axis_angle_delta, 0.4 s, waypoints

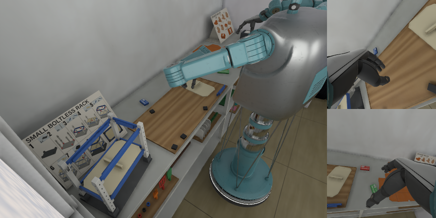R 412 -301 354, 8 39 -92, 99 -15 2, 96, tips 15 -12 123, 21 106 124, 4 106 125. L 376 234 189, -22 11 -97, -91 -38 17, 29, tips 15 -25 124, 21 -69 126, 4 -69 126. Base. Camera -318 897 835, 63 -42 -65, -60 -80 -6

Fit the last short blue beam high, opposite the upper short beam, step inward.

right position: 0.0 0.0 0.0; rotation: 0.97 0.19 0.13 0.1; thumb: 0.0 0.0 0.0
left position: -0.6 -14.2 -5.1; rotation: -0.59 -0.74 -0.32 4.6; gripper: 2.8; thumb: 0.0 0.0 0.0; index: 0.0 0.0 0.0; middle: 0.0 0.1 0.0
